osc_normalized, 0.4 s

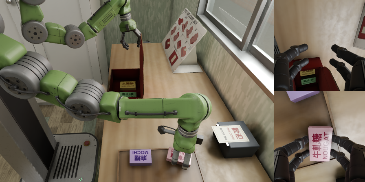R 632 -307 37, 0 0 -100, 34 94 0, 45, tips 18 -28 146, 18 33 146, -18 31 146, -18 -29 146. L 493 343 159, 22 -8 -97, 97 -3 22, 50, tips 19 33 147, 18 -33 147, -18 -33 147, -18 33 147. Base. Camera 455 -647 646, 5 76 -65, 100 -6 0

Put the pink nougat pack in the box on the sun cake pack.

[-0.003, 0.003, 0.257, 0.000, 0.000, 0.000, 0.52, 0.000, 0.000, 0.000, 0.000, 0.000, 0.000, 0.000, 0.000, 0.000, 0.000, 0.000, 0.000, -0.002, 0.000, 0.001, 0.000, 0.000, 0.000, 0.20, 0.000, 0.000, 0.000, 0.000, 0.000, 0.000, 0.000, 0.000, 0.000, 0.000, 0.000, 0.000, 0.000, 0.000, 0.000]
